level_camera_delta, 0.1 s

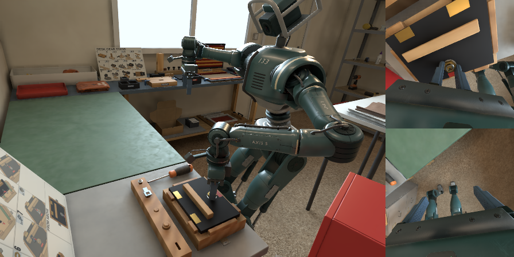R -6 322 1133, 0 100 0, -19 0 98, 110. L 100 507 600, 0 100 0, 9 0 100, 25. Base. Camera 1376, 3 43 90, 100 -7 0

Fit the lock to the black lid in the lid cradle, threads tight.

R500500500 L498500500500499501513 B500500500
